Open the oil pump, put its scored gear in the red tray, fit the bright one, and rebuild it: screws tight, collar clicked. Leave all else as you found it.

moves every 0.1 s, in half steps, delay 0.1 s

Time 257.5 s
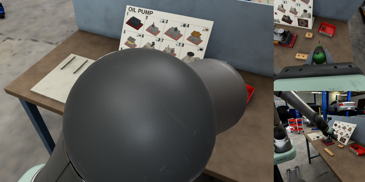C545 R554625371526575561597483480033e497527275

R453462544460468503500
R450462548458464504500
R448464553456462502500
R450466552455460501500e532514539
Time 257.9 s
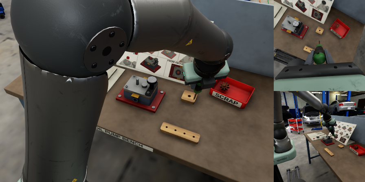C545 R543617381510591540598484511033e484520298

R448466553457452500500
R451470550463436498500
R451476551471420497500
R454482548479408495500
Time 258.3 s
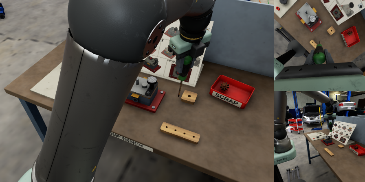C545 R533609393501599512583493555033e492524307

R460486546485402495500e544528536
R465490542490398495500e544528530
R468494538495396498500e538528526
R469496536497394499500e535526523
